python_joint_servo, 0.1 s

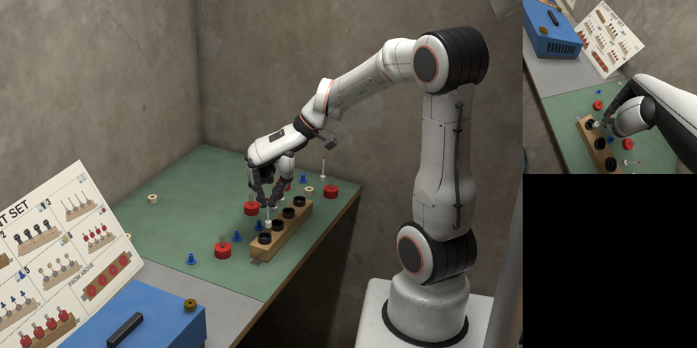R joints 49 0 126 36 59 -117, 452 -229 155, 6 2 -100, 94 33 6, 0, tips 22 55 176, 23 75 178, 9 63 90, -14 60 80, -31 59 72. Torso joints 568. Base. Camera 115 1012 959, 24 -84 -49, -96 -27 -1
arm.servo_j([0.860, -0.006, 2.194, 0.623, 1.035, -2.049])
arm.gripper.move(0.000)
arm.move_thumb(0.022, 0.055, 0.176)
arm.move_index(0.023, 0.075, 0.178)
arm.move_middle(0.009, 0.063, 0.090)
arm.move_ring(-0.014, 0.060, 0.080)
arm.move_little(-0.031, 0.059, 0.072)
torso.move(0.568)
base.move(0.000, 0.000, 0.000)

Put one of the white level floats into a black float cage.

arm.servo_j([0.846, 0.010, 2.205, 0.655, 1.027, -2.082])
arm.move_thumb(0.023, 0.064, 0.173)
arm.move_index(0.025, 0.065, 0.175)
arm.move_ring(-0.014, 0.061, 0.079)
arm.move_little(-0.030, 0.059, 0.072)
